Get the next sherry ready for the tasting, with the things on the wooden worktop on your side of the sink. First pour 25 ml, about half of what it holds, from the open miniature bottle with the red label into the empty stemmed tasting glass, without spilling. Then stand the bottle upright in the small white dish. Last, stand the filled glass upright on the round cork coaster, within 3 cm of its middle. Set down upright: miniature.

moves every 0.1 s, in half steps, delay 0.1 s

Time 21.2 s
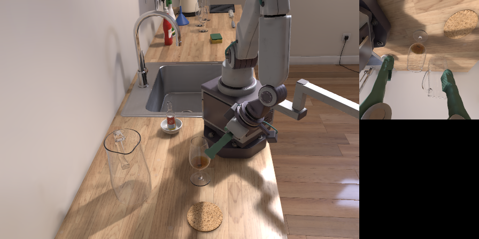C535 R519636412452582532445500417099

R472548523
R463564531
R459572532
R460572530501502499500
R467560527
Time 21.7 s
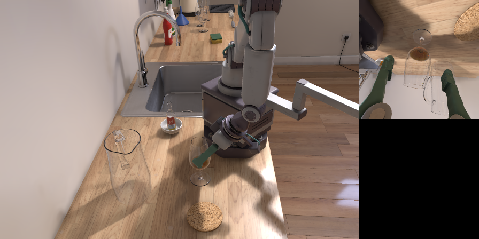C535 R511649418452582532445500416099

R473546518
R484528512
R491514505
R496506501
hold
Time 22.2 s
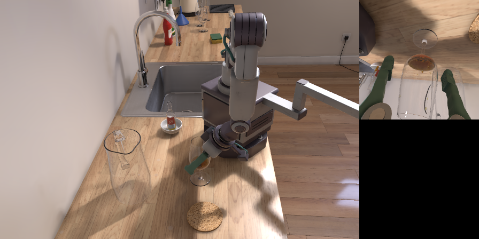C535 R505660423452582532444500417099

hold
hold
R501500499499500499461
hold
R500498500500500500500
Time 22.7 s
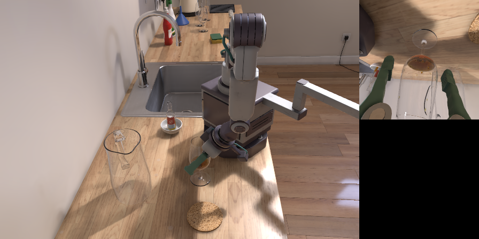C535 R505661423453582532445500417095

hold
hold
R500500500500500500497
hold
hold
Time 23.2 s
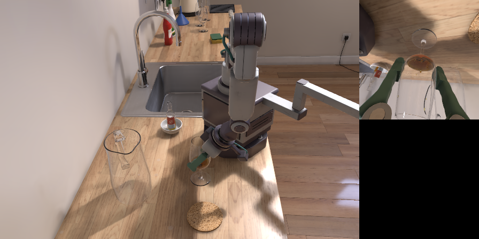C535 R505660423452582532445500417062

R500498500
R500494500
R500486497500498500500
R499478490500494500500
R498474477500484500500
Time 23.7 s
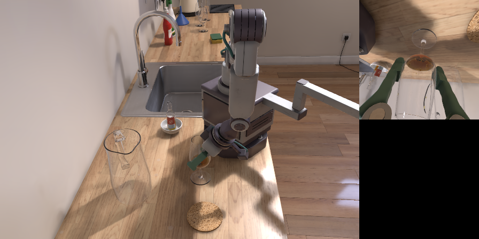C535 R505659423452582532445500417062

R499474460501470501500
R501478448500462503500
R502482442499458501500
R501488438500456500500
R501492435500456500500
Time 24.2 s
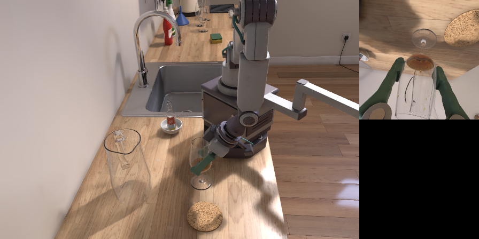C535 R505653410445582516473500404062

R502494431499456501500
R504496429499458501500
R504500432500458500500
R503502438500458500500
R503502449499464501500
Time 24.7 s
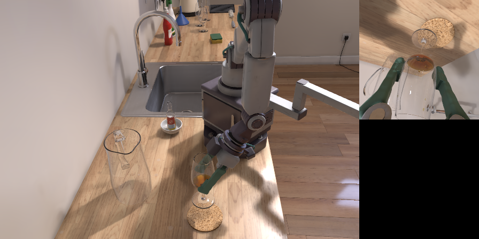C535 R506652392443582493513501401062

R502504460499470501500
R501506475500478500500
R501506489500488500500
R500504497
hold
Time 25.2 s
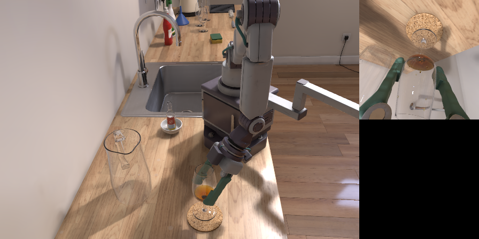C535 R506654384445581481533500406062

hold
hold
R501508501
R503518503
R501524504
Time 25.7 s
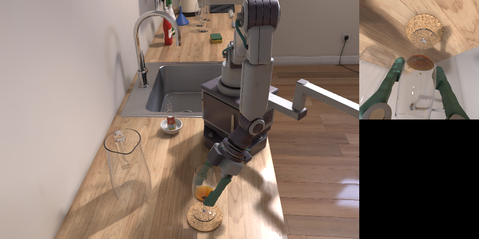C535 R506655384445581481533500406062

R500524503
R499518501
R500510500
hold
hold
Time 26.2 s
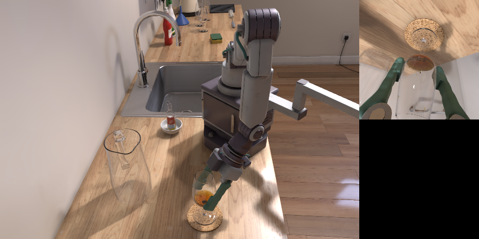C535 R506659385445581481533500406062

R503506503501500499538
hold
hold
hold
hold
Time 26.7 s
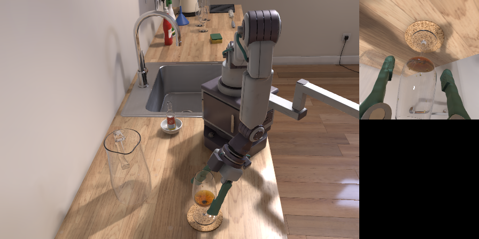C535 R506660385445581481533501406100

hold
R503496500
R504490502
R512480505
R522468507
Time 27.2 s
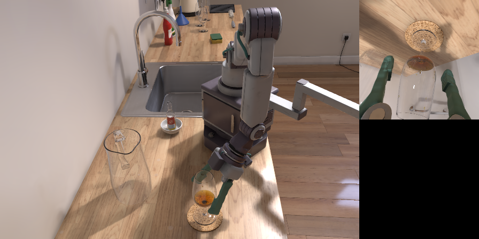C535 R507659385445581481533500406100

R533452510
R543436515
R549428518499500499500
R547428517
R539442513
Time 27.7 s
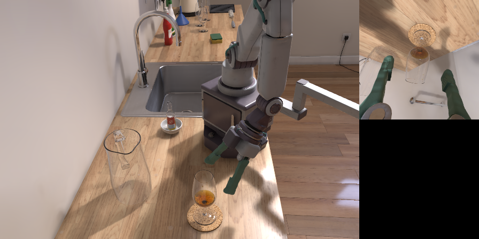C535 R517643389446582480533500406100

R526462509
R515480505
R507492502
R500498500
hold
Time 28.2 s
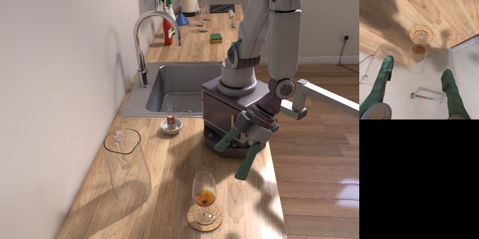C535 R523635391446582481533500406100

hold
R500500500
hold
hold
hold
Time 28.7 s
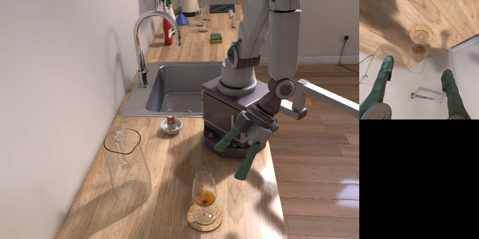C535 R523635391446582481533500406100

hold
hold
hold
hold
hold
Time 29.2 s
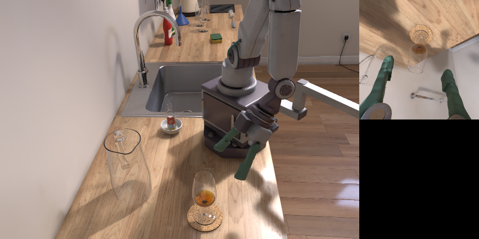C535 R523635391446582481533500406100

hold
hold
hold
hold
hold
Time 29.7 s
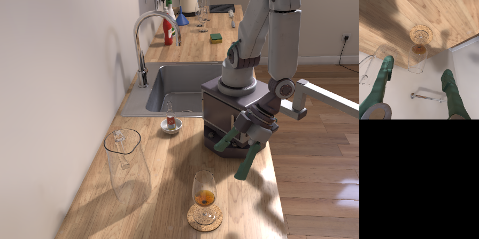C535 R523635391446582481533500406100

done
